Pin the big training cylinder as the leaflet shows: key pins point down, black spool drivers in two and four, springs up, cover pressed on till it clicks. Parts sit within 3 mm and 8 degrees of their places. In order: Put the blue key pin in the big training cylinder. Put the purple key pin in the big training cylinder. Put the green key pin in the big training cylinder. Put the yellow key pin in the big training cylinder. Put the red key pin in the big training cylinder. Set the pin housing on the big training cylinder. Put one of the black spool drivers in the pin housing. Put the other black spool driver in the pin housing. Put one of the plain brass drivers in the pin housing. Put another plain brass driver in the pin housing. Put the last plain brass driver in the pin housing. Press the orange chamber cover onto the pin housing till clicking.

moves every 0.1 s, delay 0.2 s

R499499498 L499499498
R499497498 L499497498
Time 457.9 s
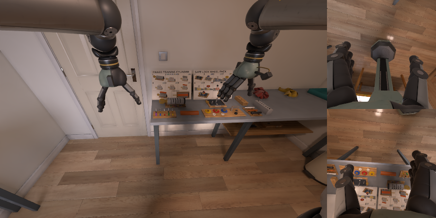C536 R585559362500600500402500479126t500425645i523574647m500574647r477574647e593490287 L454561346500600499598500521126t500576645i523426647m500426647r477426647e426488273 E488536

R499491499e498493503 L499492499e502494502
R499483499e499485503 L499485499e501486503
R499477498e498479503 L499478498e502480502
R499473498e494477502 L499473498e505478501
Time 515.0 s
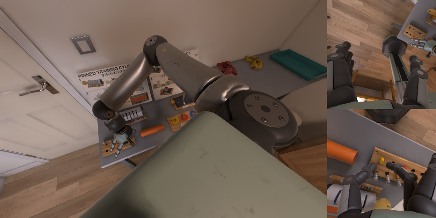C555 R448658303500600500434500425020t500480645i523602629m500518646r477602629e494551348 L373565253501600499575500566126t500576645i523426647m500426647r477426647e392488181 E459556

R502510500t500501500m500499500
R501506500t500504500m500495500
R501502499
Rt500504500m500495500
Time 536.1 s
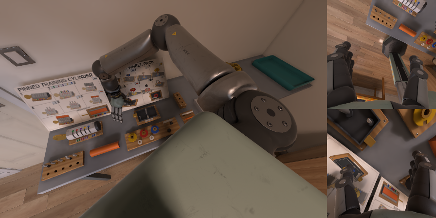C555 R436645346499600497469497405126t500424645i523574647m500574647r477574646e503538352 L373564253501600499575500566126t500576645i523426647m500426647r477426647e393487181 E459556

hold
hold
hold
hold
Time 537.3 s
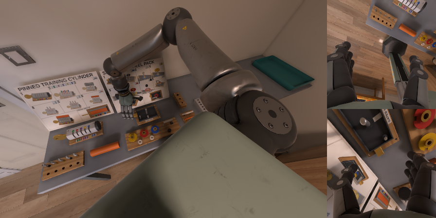C556 R452644349500600497501497400106t500437645i523561647m500560647r477560647e516534356 L373564253501600499575500566126t500576645i523426647m500426647r477426647e393487181 E459556

R552497505500481500500t500506500i500490500m500490500r500489500e548500508
R551496505500482500500t500507499i500490499m500490499r500489500e550507506
R551497504500482499500t500508499i500490499m500489499r500489500e549508503
R550497504500482499500t500508499i500489500m500489500r500489500e549505500
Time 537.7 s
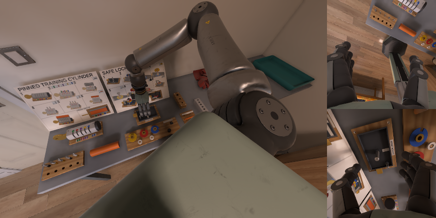C556 R474643352500600497529497404086t500444646i523548647m500548647r477547647e538533360 L373564253501600499575500566126t500576645i523426647m500426647r477426647e392487181 E459556

R550497505500482500500t500509500i500495500m500495500r500495500e548501495
R551496505500481500500t500510500i500495500m500495500r500496500e552507492
R551496504500481500500t500510500i500496500e554514488
R552497504501481500500t500499500i500499500m500499500r500499500
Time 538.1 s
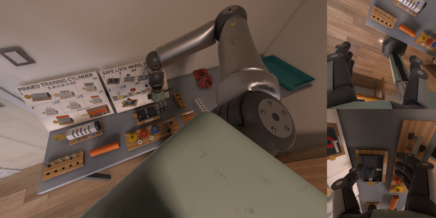C556 R496641354501600498555498416068t500453645i523539647m500539646r477538647e561536358 L373564253501600499575500566126t500576645i523426647m500426647r477426647e392487181 E459556

R551497504501482500500t500502500i500496500m500496500r500496500
R550496504500482499500i500499500m500499500r500499500
R550497504500481499500t500505500i500499500
R549497504500481500500t500505500
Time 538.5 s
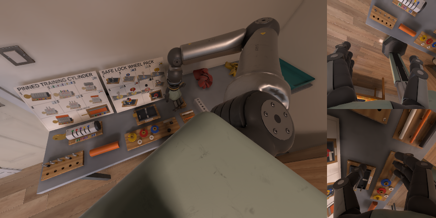C556 R518640356501600499576499434061t500457645i523536647m500536646r477535647e585542349 L373563253501600499575500566126t500576645i523426647m500426647r477426647e392487181 E459556

R549497504500481500500t500502500i500499500m500499500r500499500
R550498504500481500500t500505500i500497500m500497500r500497500e537516465 Le500499502
R549500504500481500500t500501500i500499500m500500501r500500499e531506466
R551502505501479499500t500502500i500501500m500501500r500501500e530499465
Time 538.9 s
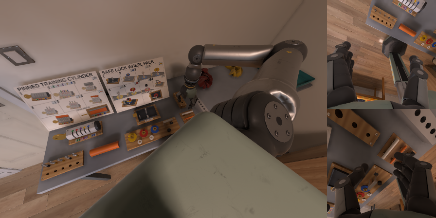C555 R538639359500600499590500457056t500461645i523535647m500535646r477535647e603551335 L373563254501600499575500566126t500576645i523426647m500426647r477426647e392487181 E459556

R541503504501481500500e520497474
R527504503500481500500e512493484
R520504502500481500500e507490490
R516504501501481500500e505488493 Le499499501
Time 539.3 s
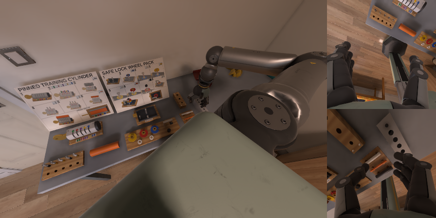C555 R556641361500600499599500486056t500462645i523536647m500536647r477536647e613551322 L373564254501600499575500566126t500576645i523426647m500426647r477426647e391487182 E459556

R515505501501481500500e503487493
R516505501500482500500e504488494
R516505501500482501500e503489494
R515506501500482501500e502495495
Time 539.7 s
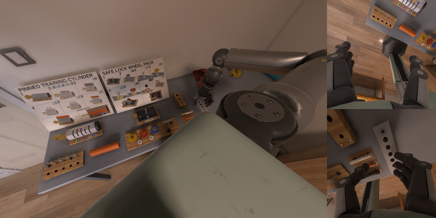C555 R564644362501600500599499514056t500462645i523536647m500536647r477536647e615545319 L373564254501600499575500566126t500576645i523426647m500426647r477426647e392487181 E459556

R514506501500484500500
R508503500500490500500
R502500499
R500499499
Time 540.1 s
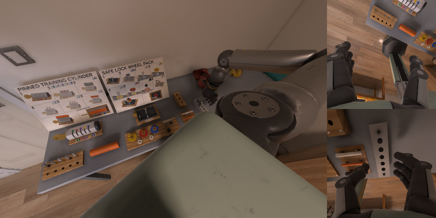C555 R569646363500600500593500536056t500462645i523536647m500536647r477536647e616543317 L373563254501600499575500566126t500576645i523426647m500426647r477426647e392487182 E459556

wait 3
R499499498
R498499497
hold
hold
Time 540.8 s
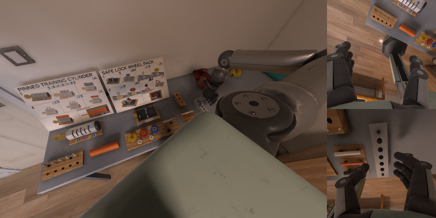C555 R569646363500600500593500536056t500462645i523536647m500536647r477536647e616543317 L373563254501600499575500566126t500576645i523426647m500426647r477426647e392487182 E459556

hold
R500509501
R500518503501499500500
R500522502
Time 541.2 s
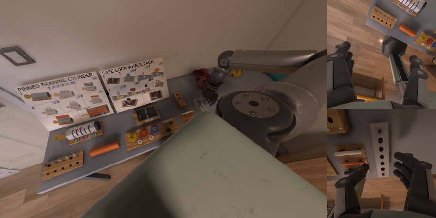C555 R568647363500600500593500536056t500462645i523536647m500536647r477536647e616543318 L373563254501600499575500566126t500576645i523426647m500426647r477426647e392487182 E459556

R500521500
R500520499
R501517499
R500509499
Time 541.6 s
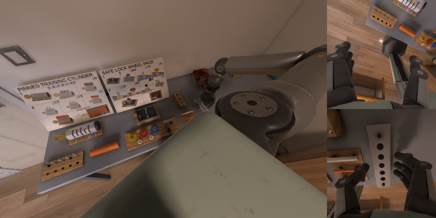C556 R569657364500600500593500537056t500462645i523536647m500536647r477536647e613545321 L373563254501600499575500566126t500576645i523426647m500426647r477426647e392487181 E459556

hold
hold
R500499498t500502500i500498500m500498500r500498500
Rt500506500i500495500m500495500r500495500
R500499499t500509500i500492500m500492500r500491500
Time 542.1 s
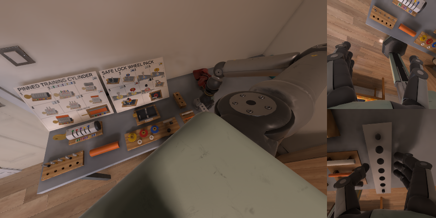C555 R569660364500600500593500537056t500462645i523536647m500536647r477536647e613545322 L373563254501600499575500566126t500576645i523426647m500426647r477426647e392487181 E459556

Rt500511500i500489500m500489500r500489500
Rt500503500i500499500m500499500r500498500
Rt500512497i500494499m500494499r500494499
Rt500520493i500490497m500490497r500490497
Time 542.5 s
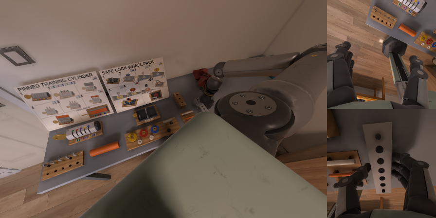C556 R569660364500600500593500537038t500471645i523527647m500527647r477527647e613545322 L373563254501600499575500566126t500576645i523426647m500426647r477426647e392487181 E459556

Rt500527489i500485496m500486496r500485496
Rt500525490
Rt500525490i500485496m500486496r500485496
hold
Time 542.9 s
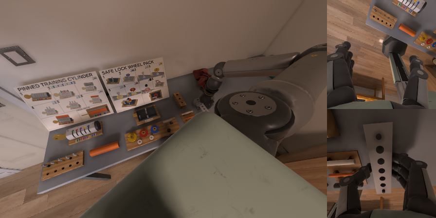C556 R568660364500600500593500537034t500474644i523526646m500526646r477526646e613545322 L373563254501600499575500566126t500576645i523426647m500426647r477426647e392487181 E459556

hold
R500492499
R500484499
R500475499
R500468498
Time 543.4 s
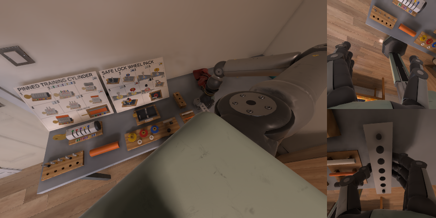C556 R568657364500600500593500537034t500474644i523526646m500526646r477526646e613544321 L373563254501600499575500566126t500576645i523426647m500426647r477426647e392487181 E459556

R500463498e506498489
R499463499e506497490
R500470499e502491495
R500479498e500490498
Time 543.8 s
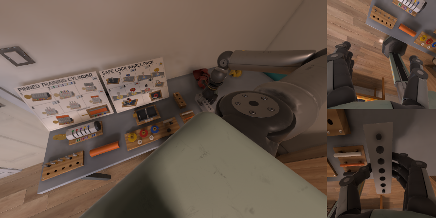C555 R569643364500600501593500537034t500474644i523526646m500526646r477526646e616543316 L373564254501600499575500566126t500576645i523426647m500426647r477426647e391487181 E459556

R500489499e499493500
Re498499502
hold
hold
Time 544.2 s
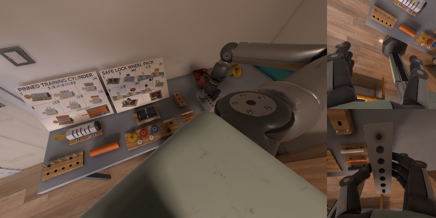C556 R569637364500600500593500537034t500474644i523526646m500526646r477526646e616539315 L373564254501600499575500566126t500576645i523426647m500426647r477426647e392487181 E459556

hold
B501506500
B504516500
B506527500
B508538500
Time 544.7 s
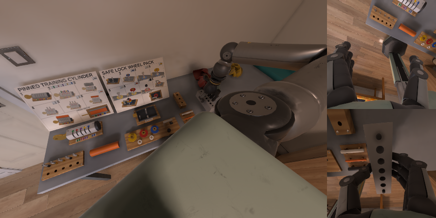C556 R568638364500600500593500537034t500474644i523526646m500526646r477526646e614540314 L373563253500600499575500566126t500576645i523426647m500426647r477426647e389487180 E459556

B510547500
B513554500
B514558499
B514562499
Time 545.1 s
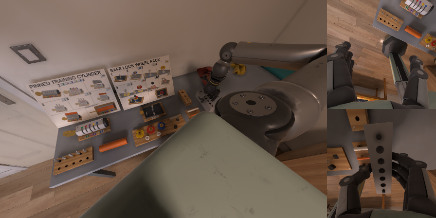C556 R568637363500600500593500537034t500474644i523526646m500526646r477526646e613540314 L372564253501600499575500566126t500576645i523426647m500426647r477426647e388487179 E459556

B514563500
B514563500
B513559500
B512555500
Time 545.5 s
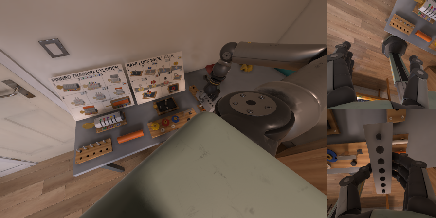C556 R568638364500600500593500537034t500474644i523526646m500526646r477526646e613540314 L373563254501600499575500566126t500576645i523426647m500426647r477426647e389487180 E459556

B511548500
B509540500
B506529500
B504519500
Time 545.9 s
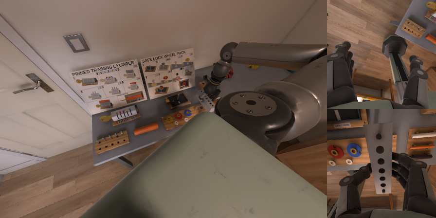C555 R569637364500600501593499537034t500474644i523526646m500526646r477526646e616540315 L373564254501600499575500566126t500576645i523426647m500426647r477426647e391487181 E459556

hold
hold
hold
hold
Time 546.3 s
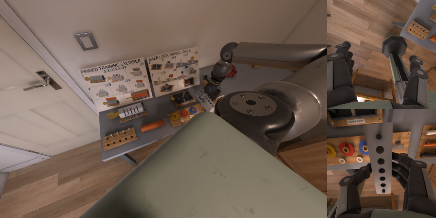C555 R569637364500600501593499537034t500474644i523526646m500526646r477526646e618540316 L373564254501600499575500566126t500576645i523426647m500426647r477426647e393487182 E459556

hold
hold
hold
hold
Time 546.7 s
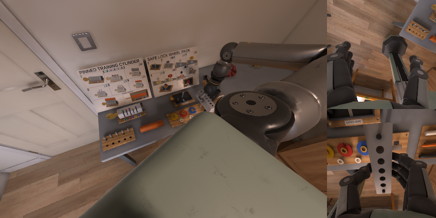C556 R568638364500600500593500537034t500474644i523526646m500526646r477526646e616540315 L373563254501600499575500566126t500576645i523426647m500426647r477426647e391487181 E459556

hold
R494498494500507500500
R485498489500514500500e495496507
R470497488500516500500
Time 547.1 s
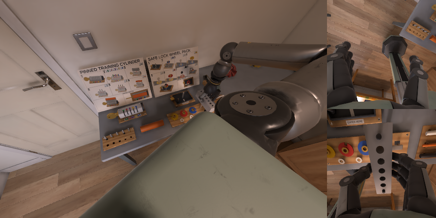C556 R568637364500600500593500536034t500474644i523526646m500526646r477526646e616540316 L373563254501600499575500566126t500576645i523426647m500426647r477426647e392487181 E459556

R456497489500517500500
R448497491500518500500
R448497491500518500500
R449497491500518500500
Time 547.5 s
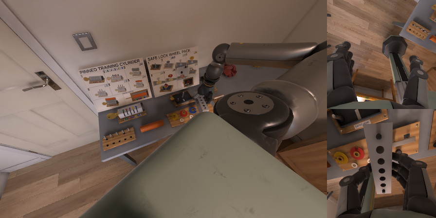C555 R553637359500600500599500511034t500474644i523526646m500526646r477526646e610543326 L373563254501600499575500566126t500576645i523426647m500426647r477426647e392487182 E459556

R451498491500518500500
R463498493500514500500
R475497494500509500500e480505518 Le500500500
R482497495500507500500e484499514
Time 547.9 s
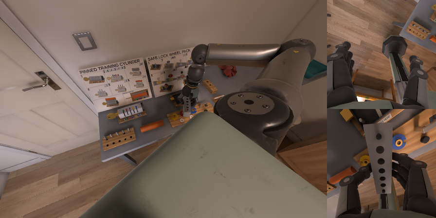C556 R532637356500600500599500485034t500474644i523526646m500526646r477526646e598550339 L373563254501600499575500566126t500576645i523426647m500426647r477426647e392487181 E459556

R481496496500507500500e482497516
R481498496500506500500e482498515
R474499495500509500500e475501518
R460498493500514500500e462498525
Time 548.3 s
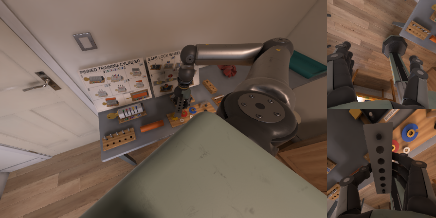C555 R523637354500600500597500474034t500474644i523526646m500526646r477526646e591550345 L373564254501600499575500566126t500576645i523426647m500426647r477426647e392487181 E459556

R451497491500517500500e451491527 Le500500501
R448496491501518500500e446484525
R448497491501518500500e442479521
R449497491500518501500e443475515
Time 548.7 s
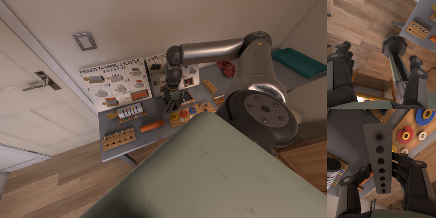C556 R505636351500600499589500454034t500474644i523526646m500526646r477526646e571546355 L373563254501600499575500566126t500576645i523426647m500426647r477426647e392487181 E459556

R449497491500518501500e442477510
R450497491500519500500e442479506
R450497491500519500500e444488502
R449497492501518501500e445495498
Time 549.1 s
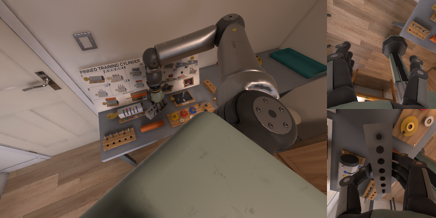C556 R482636348500600500573500432034t500474644i523526646m500526646r477526646e546536360 L373563253501600499575500566126t500576645i523426647m500426647r477426647e392487181 E459556

R449497491500517501500e450500496
R450497491500518501500e451502493
R457497492500516501500t500524491
R467498493500512501500
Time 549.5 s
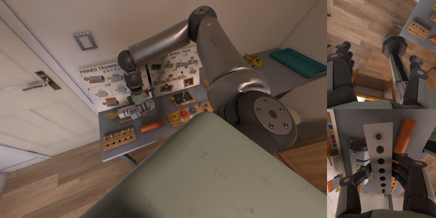C556 R460635344500600499552500414034t500474644i523526646m500526646r477526646e524535359 L373564253501600499575500566126t500576645i523426647m500426647r477426647e393487181 E459556

R480498496500507501500e478496493
R493498498501503500500e489494496 L502499499
hold
R502498500500500501500
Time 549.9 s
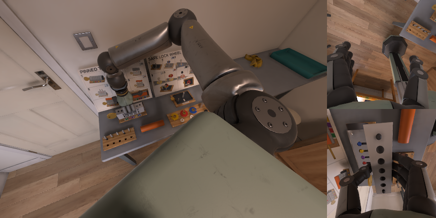C556 R447635342500600500538500407034t500474644i523526646m500526646r477526646e514535356 L373564253501600499575500566126t500576645i523426647m500426647r477426647e393487181 E459556

hold
hold
hold
hold
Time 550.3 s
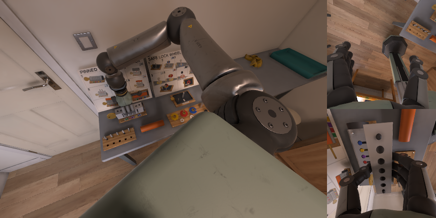C556 R447635342499600500537500407034t500474644i523526646m500526646r477526646e514535356 L373564253501600499575500566126t500576645i523426647m500426647r477426647e393487181 E459556

R502499500
hold
hold
hold
R497499509
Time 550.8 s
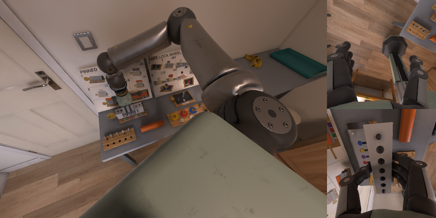C556 R447635342499600500537500407034t500474644i523526646m500526646r477526646e514535356 L373564253501600499575500566126t500576645i523426647m500426647r477426647e393487181 E459556

R492501520
R489503528
R488504529
R491506521
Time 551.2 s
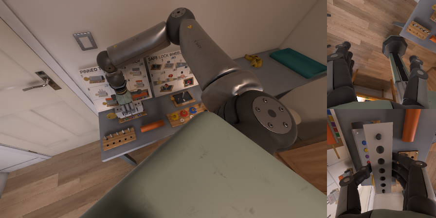C556 R445636348499600500537500407034t500474644i523526646m500526646r477526646e512536356 L373564253501600499575500566126t500576645i523426647m500426647r477426647e393487181 E459556

R496508511501499500500
hold
R501500500
hold
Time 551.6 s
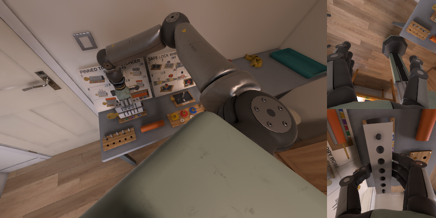C556 R441640356499600500538500408034t500474644i523526646m500526646r477526646e510538355 L373564253501600499575500566126t500576645i523426647m500426647r477426647e393487180 E459556

hold
R500501499
R500503499
R500503499
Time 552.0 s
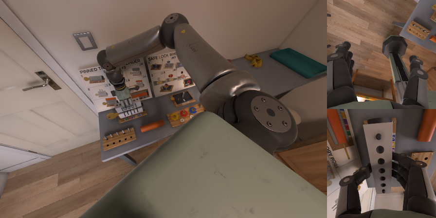C556 R441640356499600500538501408034t500474644i523526646m500526646r477526646e509538355 L373564253501600499575500566126t500576645i523426647m500426647r477426647e393487181 E459556

R501502499
R501502499
R501502500
R502501500
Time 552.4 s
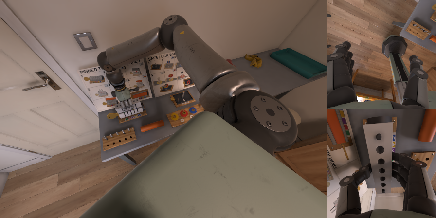C556 R441642356499600500538501408034t500474644i523526646m500526646r477526646e509540355 L373564253501600499575500566126t500576645i523426647m500426647r477426647e393487181 E459556

R502501500
R502502500
R501503500
R501503500
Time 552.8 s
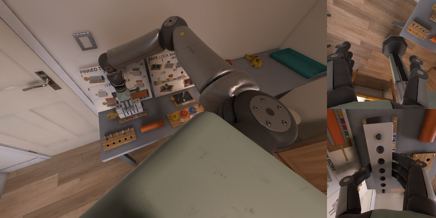C556 R441643356499600500538501407034t500474644i523526646m500526646r477526646e509540355 L373564253501600499575500566126t500576645i523426647m500426647r477426647e393487181 E459556

hold
hold
R502502499500500500500t500518494i500489497m500489498r500488497
R502500499t500506498i500496499m500496499r500496499
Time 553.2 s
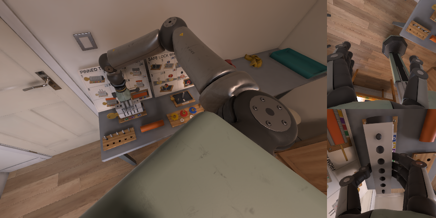C555 R441643357499600500538501407033t500474644i523526646m500526646r477525646e508541355 L373564253501600499575500566126t500576645i523426647m500426647r477426647e392487181 E459556

Rt500499500i500501500m500501500r500501500
hold
Ri500501500m500501500r500501500
Rt500500499i500501500m500501500r500501500
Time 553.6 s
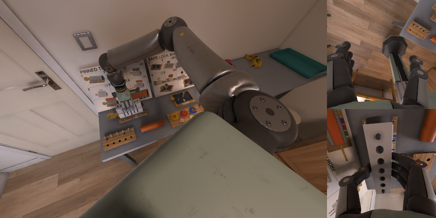C556 R441643357499600500538500407037t500472644i523528646m500527646r477527646e509540355 L373564253501600499575500566126t500576645i523426647m500426647r477426647e393487181 E459556

Rt500498500i500503500m500503500r500503500
R501498500t500493500i500507500m500507500r500507500
R501486500t500490500m500507500r500507500
R501474499t500493500
R501468499
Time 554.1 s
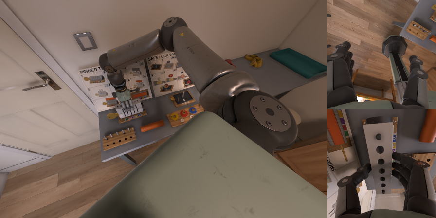C556 R441641357499600500538500407048t500467644i523533646m500533646r477533646e509539355 L373564253501600499575500566126t500576645i523426647m500426647r477426647e393487181 E459556

R502470499e500481497
R501480500e498487497
hold
hold
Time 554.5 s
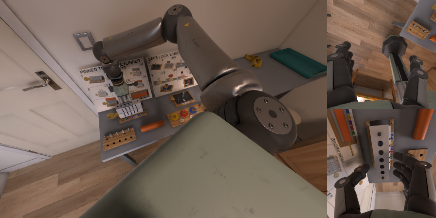C555 R441630357499600500538501407054t500463644i523534646m500535646r477535646e511532355 L373564253501600499575500566126t500576645i523426647m500426647r477426647e393487181 E459556

hold
Rt500500501i500501501
Rt500494503i500511502m500506502r500511502
Rt500482504i500531501m500518503r500531501
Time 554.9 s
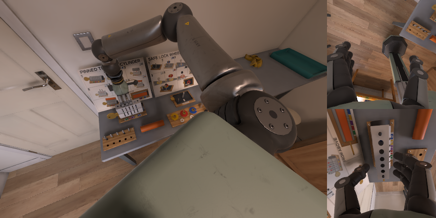C556 R441630357499600500538500407054t500463644i523535646m500535646r477535646e511532354 L373564253501600499575500566126t500576645i523426647m500426647r477426647e393487181 E459556

R501499499t500473503i500546495m500530502r500546495
Rt500470499i500548487m500531499r500548487
Ri500536483m500522497r500536483
Rt500486496i500521486r500517489
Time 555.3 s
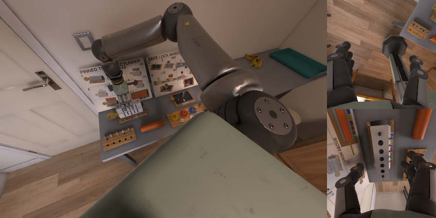C556 R441630357499600500538500407107t500439648i523581644m500564649r477581644e511532354 L373564253501600499575500566126t500576645i523426647m500426647r477426647e393487181 E459556

Rr500506495
Rt500495498i500506495
R501499499500501500500t500502499m500499500r500508493
R498500494500503500500t500506500m500495500
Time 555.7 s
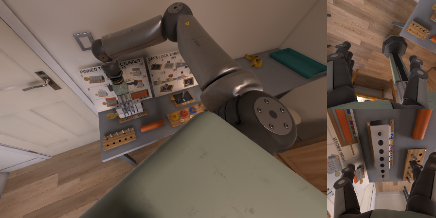C556 R441630357499600500538500407126t500426645i523601631m500574647r477595635e511532354 L373564253501600499575500566126t500576645i523426647m500426647r477426647e393487181 E459556

R494501488500506500500t500510500m500492500
R492501485500507500500t500510500m500490500
R491501484500508500500t500509500m500490500
R490501482500509500500t500507500m500490500e486500494
